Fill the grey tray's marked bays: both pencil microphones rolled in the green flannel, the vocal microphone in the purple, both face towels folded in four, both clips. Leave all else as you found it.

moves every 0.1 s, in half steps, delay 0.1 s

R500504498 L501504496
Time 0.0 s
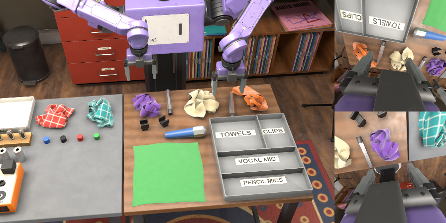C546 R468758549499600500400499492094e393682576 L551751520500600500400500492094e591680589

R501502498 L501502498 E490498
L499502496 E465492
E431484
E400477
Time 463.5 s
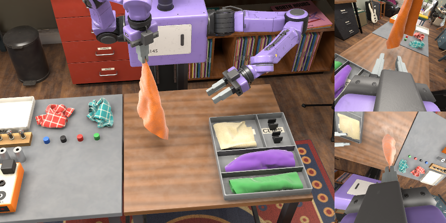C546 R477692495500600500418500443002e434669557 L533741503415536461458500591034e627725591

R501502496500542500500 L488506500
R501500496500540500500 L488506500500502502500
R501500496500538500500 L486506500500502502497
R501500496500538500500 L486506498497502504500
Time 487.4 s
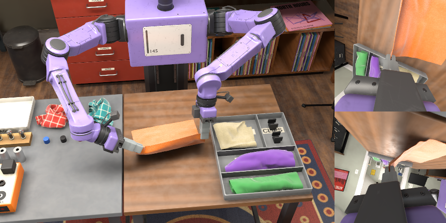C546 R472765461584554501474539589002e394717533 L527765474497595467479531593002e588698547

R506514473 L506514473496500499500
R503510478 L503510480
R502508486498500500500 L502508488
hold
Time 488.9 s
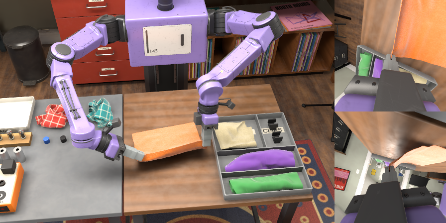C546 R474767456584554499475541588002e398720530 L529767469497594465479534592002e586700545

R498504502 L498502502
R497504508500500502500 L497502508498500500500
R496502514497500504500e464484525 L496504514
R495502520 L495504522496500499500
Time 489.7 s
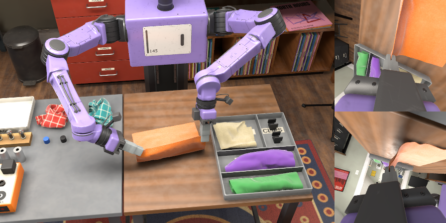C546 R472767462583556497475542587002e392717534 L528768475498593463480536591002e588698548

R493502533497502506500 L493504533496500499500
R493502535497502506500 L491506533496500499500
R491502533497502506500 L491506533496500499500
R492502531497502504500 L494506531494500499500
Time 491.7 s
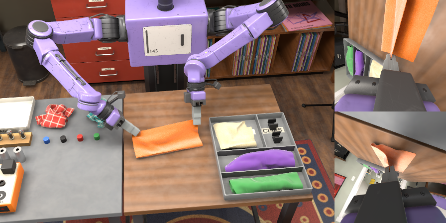C546 R466775491573567486474546585002e374711554 L522776502502585447481552583002e590690555

R493522525497504508500 L494518527492500499500e491490505
R495524522497504508500 L495520524492500499500
R495526520497502508500 L495524520492500499500
R496528518497502506500 L496528518492500497500
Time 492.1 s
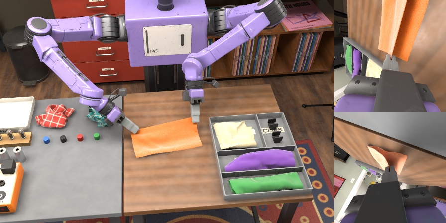C546 R465778496570569483474547584002e372710558 L521779507502582443481556581002e589689554

R494530513497502506500 L496530516492500497500
R496532512497502506500 L496530514492500497500
R497530510497502506500 L496528512492500499500
R497524508 L499524510
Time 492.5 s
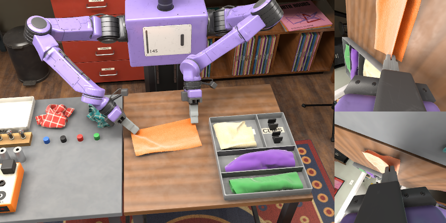C546 R464782498568571481474548584002e372709559 L520783509503580440482560578002e585690552

R497518504499502504500 L499520506496500499500
R498512500500502502500
hold
R501506496
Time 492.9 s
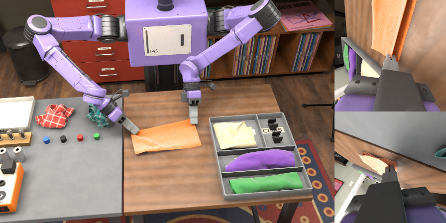C546 R464785500566572480474548584002e372708559 L520786511504578438483562577002e582690550

hold
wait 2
R497498495500500500512 L500498500500500500512
R495494495500500500514 L500492502500500500514
R494488497 L499486504
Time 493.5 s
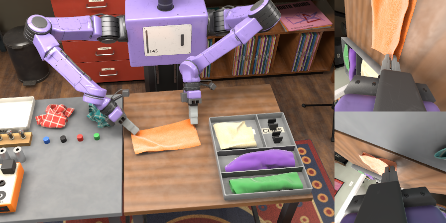C546 R464785500566572479474548584014e372708559 L520786511504578438483562577014e582690550

R494488499 L499484506
R492486499 L501484506
R490486499 L501484508
R490486499e481506534 L499484508
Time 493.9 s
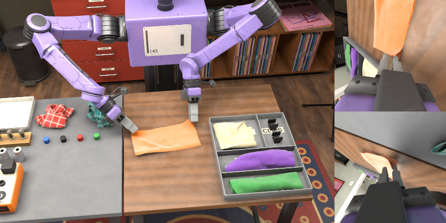C546 R463783501566572479474548584016e371708562 L520783512504578438483562576016e583688552

R490486499 L499484508
R492486499 L499484508e506484517
R492488497 L499488506e506486517
R494492497 L499492504
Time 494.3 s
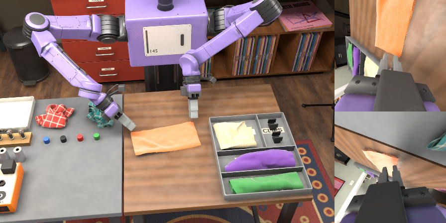C546 R460779501566572479474548584016e369709565 L520780514504578437483562576016e584686554

R497496495 L500496502
L500498500
hold
hold
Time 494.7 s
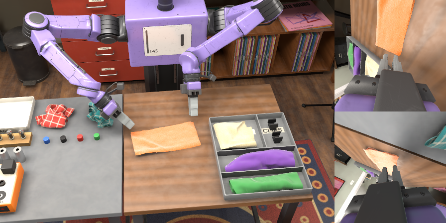C546 R460778502566572479474548584016e368709566 L520778515504578438483562577016e585686555

R501504494
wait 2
R503502496500498502503 L499500496502502500503
R504500499497496504505 L499498492504504499505
R508496501495494509500 L498494488506508499500
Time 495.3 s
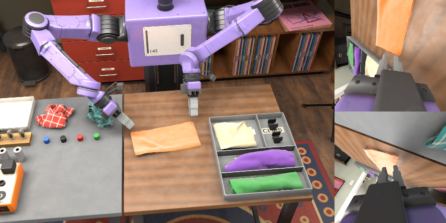C546 R459778502566572480473548583021e368709566 L520778515503578438483562577021e585686555

R510492503494492513503 L498490484510514499503
R513488508491488519500 L497484479512518498500
R517484510491484523504 L497482477514524498504
R518484513489480525500 L496478473517526496500
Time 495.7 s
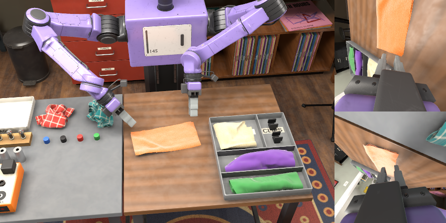C546 R461776503562576480466549580024e371705565 L519776513500581442489558581024e589687557

R520482513488480527503 L496478471521530497503
R520482515486478530500 L494476467521532495500
R522480513486478532504e539436507 L494476467523534495504
R522480513486476532500e543438508 L494478467523534495500
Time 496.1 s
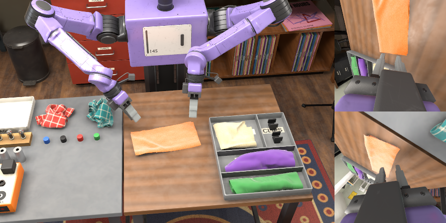C546 R464772506550584481448548571035e377695564 L519771508493588453506548588035e594689559

R525482511486476532503e545440508 L494478467523534495503
R523484509486476530500 L494482467523534497500
R523488509486478528500 L494486469523534497500
R523492507488480527500 L496490471521532497500
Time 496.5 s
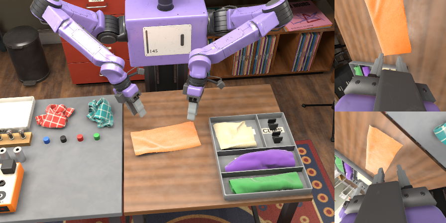C546 R468769508538590479432543560038e386685562 L518768504488593465523537590038e596693557

R522496503489480525504 L494496473517530496504
R522500501493478521500 L492500473513530496500
R524504501496474516500 L490504472511532495500e491516481
R526506502500472514500 L488506470509534493500e487516478
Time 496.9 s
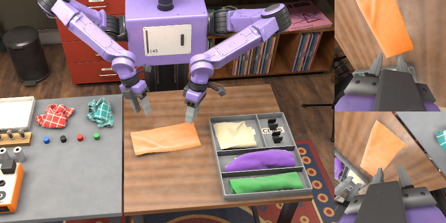C546 R472767510526594477418534546042e395679561 L517766499485597479542526587042e594697553

R526506502500470514504 L486508470509534493504
R528508500500470514500 L482508469509534493500
R528508500500470514500 L480508469509536495500
R528508500500470514500e524498485 L476510468509536495500
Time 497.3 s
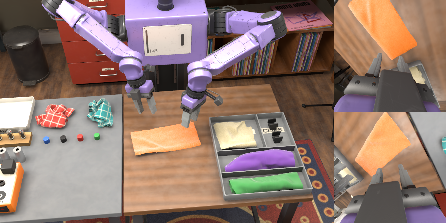C546 R476768510522596481410528533046e400678556 L515767495485598487558520579046e590701548

R530508500500470514503e526498485 L476512467509538493503
R530510500500470514500e528498486 L474512466509538493500
R528510500500470514500e532496486 L474512468509538493500
R528510500500472514500e532494488 L474512468509536495500
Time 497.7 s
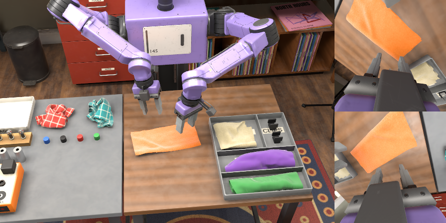C546 R481769511516597485403519514049e405679551 L510768489487599496576512564049e583704542

R528510500500472514503e532494488 L474512470509534495500
R528510500500474514500e532496490 L474512470509534495500
R526510500500474512500 L474512470507532493504
R524510499500476512500 L475512472507530495500
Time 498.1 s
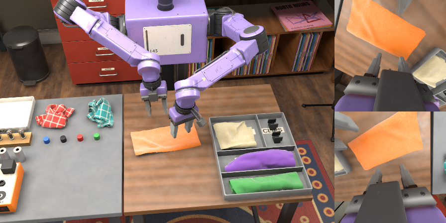C546 R486770511510599487401510498052e412679547 L506770485490599504588507547049e574709537

R522510499501478510500 L477512475507528495500
R520508499499480510500 L479510475505526495500
R520508499499482508503 L481510477505522497500
R516506498499486506500 L483508479505518497500
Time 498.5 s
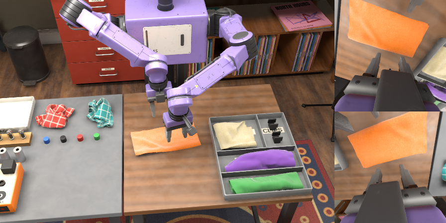C546 R490772511506599488401504485052e417680544 L502771481495599509595502532053e564712534

R512506498501488506500 L484508484504514499500
R508506497501492504500 L488506486502512498500
R506504497499494504500 L491506489
hold
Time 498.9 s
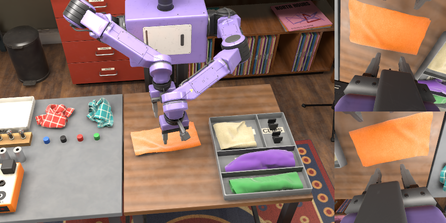C546 R492772511503599488402500479055e420681543 L500772479497599512597500523053e558715533

L499504494500502500500
hold
hold
hold
hold
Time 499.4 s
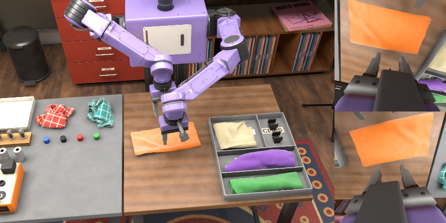C546 R492772511502599488402500478055e421680543 L500772479497599512598500522053e557715532

hold
R502502498 L497504495
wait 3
R501508494 L496506497
R499512490 L494512499
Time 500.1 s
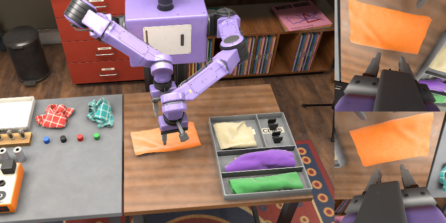C546 R492772511502599488402500478055e421680543 L499772479497599512597500522053e556715532

R498522484 L492520503
R497528477502502498500 L487528506502502498500
R498534473 L485534508
R498538471e500512488 L485538510
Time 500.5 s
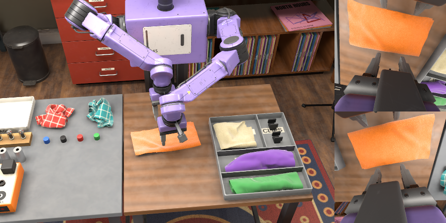C546 R492775509502599488402500478055e422682541 L498775480498599512598500522053e556716532

R497538475e501510490 L487538508500502500500
R499538480e503508490 L491538507
R502540486e507506495 L495540503e518508498
R501540490e509504495 L498540502
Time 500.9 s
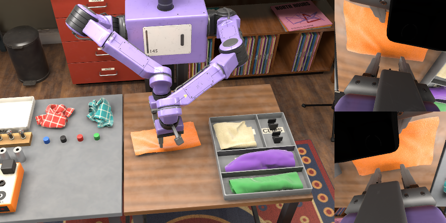C546 R491781505503599489402500479055e423685538 L496781482498599512598499521053e556718532

R501538494500502500500e506502499 L498538500
R501530494 L498532498
R501520496 L498520498
hold
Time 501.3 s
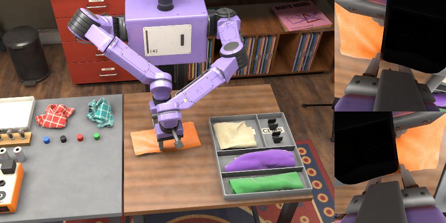C546 R491787504503599489402500479055e424688535 L496787483498599512598499521053e556722531

hold
L499504496
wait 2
R502506498 L499506496
R502510498 L499510496
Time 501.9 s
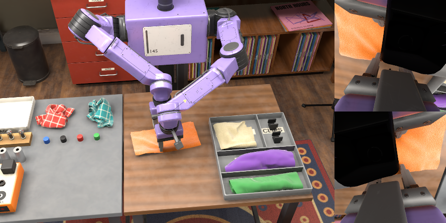C546 R491787504503599489402500480055e425688535 L496787483498599512598499521053e556722531

R503512496 L499514496
R501512496 L499516496
R501512496 L498514498
R501512496500500500497 L498514498
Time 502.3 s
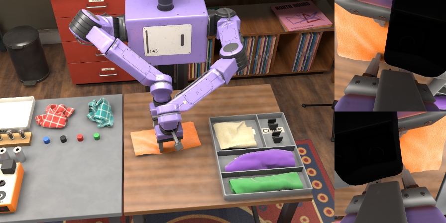C546 R491789504503599489402500480055e425689535 L496789483498599512598499521053e556723531

L500514498
hold
hold
L501512496
R501510496500500500497 L501512496502500500495
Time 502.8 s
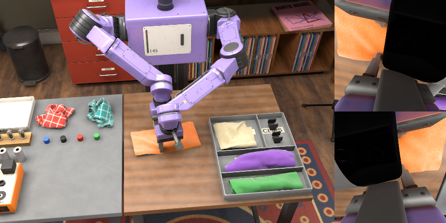C546 R491789505502599488402500480052e426689535 L496789483498599511598500521053e557723531

hold
hold
L499510496
R501510496500500498495 L499512496502500498497
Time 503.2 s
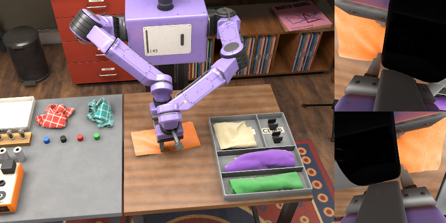C546 R491789505502599488402500480050e426689535 L496789483497599511598500521048e557723531

hold
hold
R501510496502500500500
R501510496502500500496 L501512496502500500495
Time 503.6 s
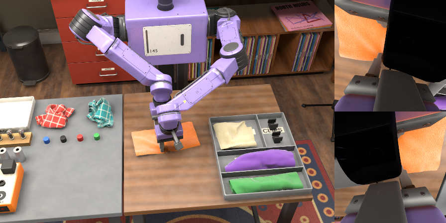C546 R491789505503599488402500479045e426689535 L496789483498599511598500521045e557723531

hold
hold
hold
R503510496500500500495 L501512496502500498496
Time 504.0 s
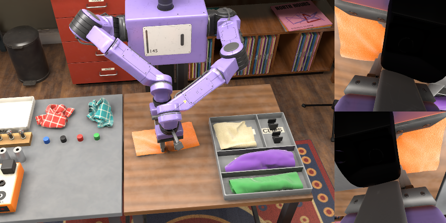C546 R491789505502599489402500479041e426689535 L496789483498599511598500521040e557723531

hold
hold
hold
R501510496500500498496 L499510496502500500495
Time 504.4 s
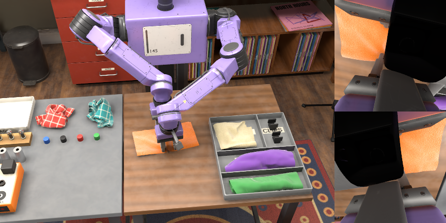C546 R491789505502599488402500479036e426689535 L496789483498599511598500521037e557723531

hold
L501512496
hold
R501510494500500500496 L501512496502500500496
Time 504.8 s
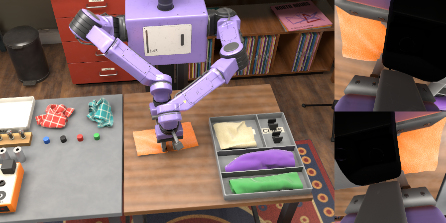C546 R491789505503599488402500479032e425689535 L495789483498599511598500521032e557723531

hold
hold
hold
R501508496502500500495 L499512496502500498496
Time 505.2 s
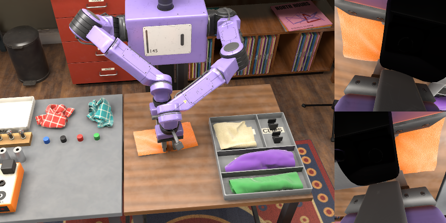C546 R491789505503599488402500479028e426689535 L496789483497599511598500521028e557723531

R503510496
hold
hold
R501510496500500500496 L501512496502500500495
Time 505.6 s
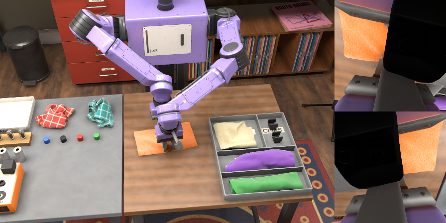C546 R491789505502599489402500479024e426689535 L496789483498599512598500521024e556723531

hold
hold
hold
R501510496500500500495 L499512494502500500496
